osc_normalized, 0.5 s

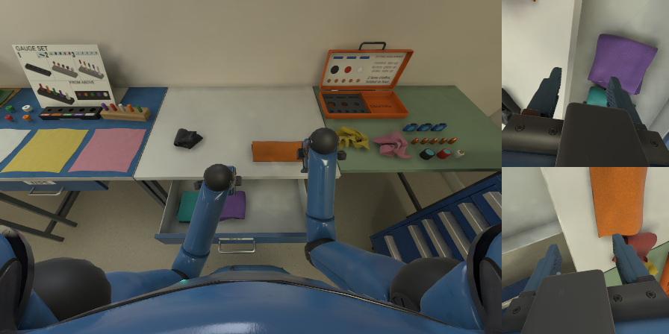R 530 -208 906, 38 -5 -92, 92 0 38, 72. L 455 71 866, 43 -6 -90, -90 0 -43, 63. Base. Head 0 56. Camera 101 0 1499, 56 0 -83, 0 -100 0

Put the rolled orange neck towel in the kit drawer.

[0.187, -0.005, -0.028, -0.087, 0.079, -0.032, -0.72, 0.334, -0.241, 0.109, -0.088, 0.069, -0.029, -0.64, 0.000, 0.000, 0.000, 0.000, 0.000]
